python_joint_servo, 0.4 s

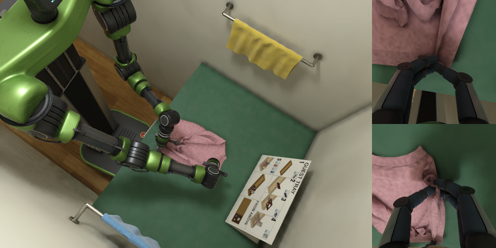R joints -11 38 43 41 -75 93, 663 -35 830, 0 0 -100, 0 -100 0, 0, tips 0 -5 141, 12 7 144, -12 9 145. L joints -27 -6 104 36 -79 116, 387 -5 826, 0 0 -100, 0 -100 0, 0, tips 0 2 141, 12 -2 144, -12 -3 144. Torso joints 678. Base. Camera 537 -327 2170, -6 34 -94, 91 40 9
right.servo_j([-0.195, 0.664, 0.742, 0.711, -1.317, 1.616])
right.gripper.move(0.000)
right.move_thumb(0.000, -0.005, 0.141)
right.move_index(0.012, 0.007, 0.144)
right.move_middle(-0.012, 0.009, 0.145)
left.servo_j([-0.470, -0.110, 1.812, 0.624, -1.378, 2.016])
left.gripper.move(0.000)
left.move_thumb(0.000, 0.002, 0.141)
left.move_index(0.012, -0.002, 0.144)
left.move_middle(-0.012, -0.003, 0.144)
torso.move(0.678)
base.move(0.000, 0.000, 0.000)

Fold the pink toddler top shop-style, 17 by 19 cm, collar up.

right.servo_j([-0.202, 0.670, 0.730, 0.711, -1.307, 1.617])
right.gripper.move(0.025)
right.move_thumb(0.000, -0.024, 0.146)
right.move_index(0.012, 0.021, 0.147)
right.move_middle(-0.012, 0.023, 0.147)
left.servo_j([-0.451, -0.119, 1.822, 0.629, -1.389, 2.000])
left.gripper.move(0.015)
left.move_thumb(0.000, 0.018, 0.145)
left.move_index(0.012, -0.017, 0.147)
left.move_middle(-0.012, -0.017, 0.147)
